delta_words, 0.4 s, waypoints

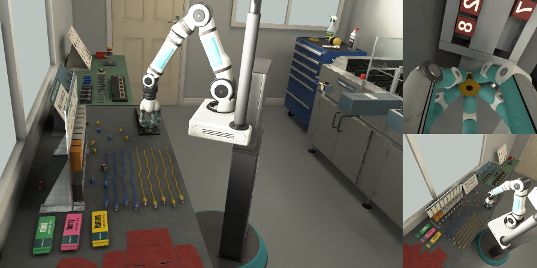R -204 833 1838, 0 100 0, 91 0 -42, 23, tips 0 -20 146, 19 -6 146, 11 15 145, -11 16 146, -19 -6 146. Base. Camera 883, 4 42 90, 100 -8 0

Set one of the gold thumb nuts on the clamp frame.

R down 11 near 1 close 15t500505497i491502495m496495497r505493496l508502497 B500500500
